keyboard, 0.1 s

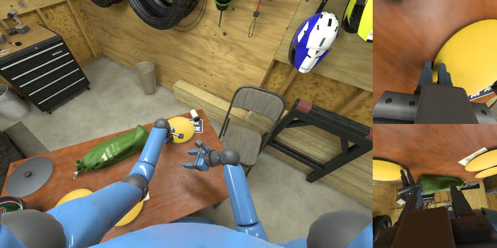R 8 705 308, -68 68 27, -37 0 -93, 58. L -99 851 494, 10 98 20, 44 -22 87, 16. Base. Head 0 54. Camera 875, 0 81 59, 100 0 0

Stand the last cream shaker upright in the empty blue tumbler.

L> d1 f2 x16
